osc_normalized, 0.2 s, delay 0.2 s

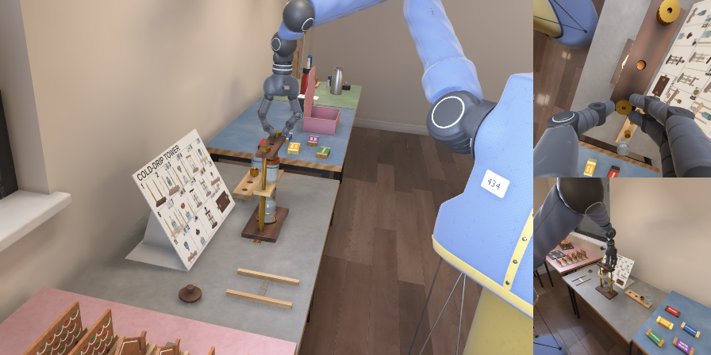R 339 -689 308, -1 0 -100, 93 -37 -1, 22, tips 0 -23 176, 15 21 177, -15 21 177. Base. Camera 1035 493 744, -45 -80 -40, -88 47 6

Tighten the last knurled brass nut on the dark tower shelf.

[0.004, -0.011, 0.000, 0.001, 0.001, 0.578, 0.66, 0.000, -0.006, 0.006, 0.000, 0.006, 0.006, 0.000, 0.011, 0.008, 0.000, 0.000, 0.000]
